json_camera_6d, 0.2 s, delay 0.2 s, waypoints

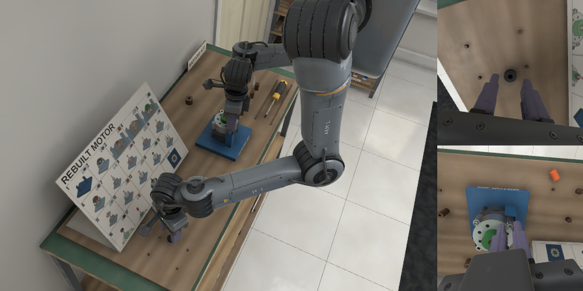R 41 -70 1283, -7 63 77, -19 75 -63, 13. L -132 238 1123, -6 63 77, -64 -62 45, 37. Base. Camera 1087, 6 -63 -78
{"right": {"position": [0.041, -0.070, 1.283], "rotation": [0.980, 0.186, -0.070, -0.188, 0.753, -0.631], "gripper": 0.013}, "left": {"position": [-0.132, 0.238, 1.123], "rotation": [-0.766, 0.468, -0.442, -0.640, -0.619, 0.455], "gripper": 0.037}, "base": [0.000, 0.000, 0.000]}

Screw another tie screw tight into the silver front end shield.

{"right": {"position": [0.040, -0.067, 1.286], "rotation": [0.773, -0.459, 0.438, 0.631, 0.625, -0.460], "gripper": 0.013}, "left": {"position": [-0.131, 0.239, 1.124], "rotation": [-0.766, 0.468, -0.441, -0.640, -0.619, 0.455], "gripper": 0.037}, "base": [0.000, 0.000, 0.000]}
